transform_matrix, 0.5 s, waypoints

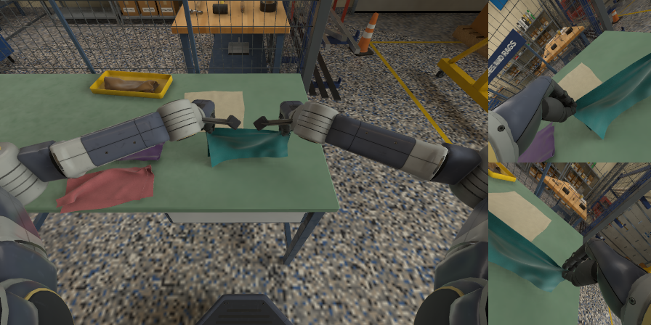R 590 -120 999, 26 -1 -97, 96 4 26, 0, tips 15 35 125, 22 50 126, 4 51 126, -13 47 122, -27 49 109. L 593 101 1000, 25 -1 -97, -96 7 -25, 0, tips 14 -40 125, 21 -48 125, 4 -50 126, -12 -47 122, -28 -49 109. Base. Head 0 52. Camera 109 0 1454, 61 0 -79, 0 -100 0
right matrix: -0.034 0.965 0.260 0.590 0.999 0.036 -0.006 -0.120 -0.015 0.260 -0.965 0.999; gripper: 0.000; thumb: 0.015 0.035 0.125; index: 0.022 0.050 0.126; middle: 0.004 0.051 0.126; ring: -0.013 0.047 0.122; little: -0.027 0.049 0.109
left matrix: -0.069 -0.965 0.254 0.593 -0.998 0.070 -0.005 0.101 -0.013 -0.254 -0.967 1.000; gripper: 0.000; thumb: 0.014 -0.040 0.125; index: 0.021 -0.048 0.125; middle: 0.004 -0.050 0.126; ring: -0.012 -0.047 0.122; little: -0.028 -0.049 0.109
base: 0.000 0.000 0.000
head: -0.001 0.909

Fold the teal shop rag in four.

right matrix: -0.052 0.948 0.314 0.604 0.998 0.055 -0.001 -0.117 -0.018 0.314 -0.949 1.006; thumb: 0.016 0.051 0.120; index: 0.020 0.041 0.123; middle: 0.005 0.047 0.124; ring: -0.013 0.048 0.122
left matrix: -0.047 -0.950 0.310 0.603 -0.999 0.051 0.003 0.105 -0.018 -0.309 -0.951 1.008; thumb: 0.016 -0.052 0.121; index: 0.020 -0.042 0.123; middle: 0.004 -0.047 0.124
